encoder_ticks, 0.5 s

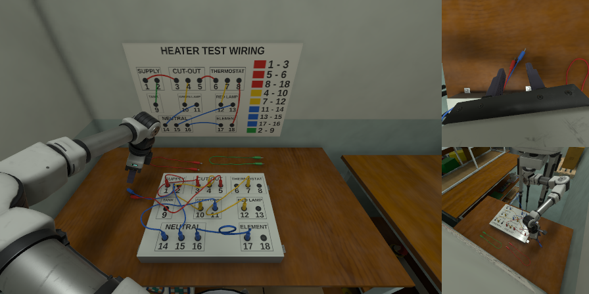R joints -71 109 103 96 95 89 -122, 707 323 120, -7 44 -90, 99 15 -1, 44. Torso joints 674. Base. Head 0 39. Camera 256 0 616, 78 0 -63, 0 -100 0
1235,3283,3225,3143,3131,3062,661,44,674,0,0,2048,2049,2494

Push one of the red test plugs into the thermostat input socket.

1245,3263,3243,3148,3166,3065,635,44,673,0,0,2048,2049,2494
